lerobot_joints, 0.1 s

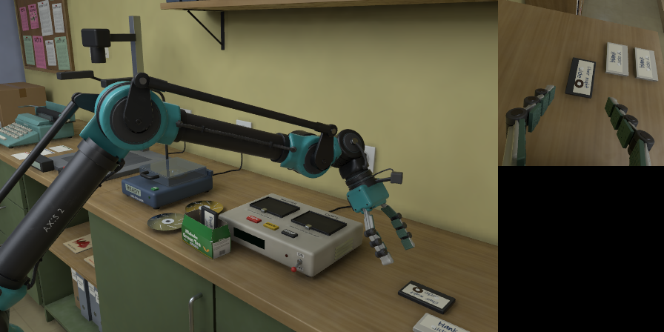R joints -25 42 107 -36 78 -104, 1024 175 87, 42 -44 -79, -73 -68 -2, 84. Camera 674 -673 555, 2 95 -30, 100 -2 0
{"j1.pos": -24.9, "j2.pos": 42.4, "j3.pos": 107.4, "j4.pos": -36.1, "j5.pos": 78.5, "j6.pos": -103.8, "grip.pos": 72}

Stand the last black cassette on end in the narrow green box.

{"j1.pos": -24.8, "j2.pos": 43.2, "j3.pos": 107.7, "j4.pos": -36.1, "j5.pos": 79.0, "j6.pos": -104.5, "grip.pos": 72}
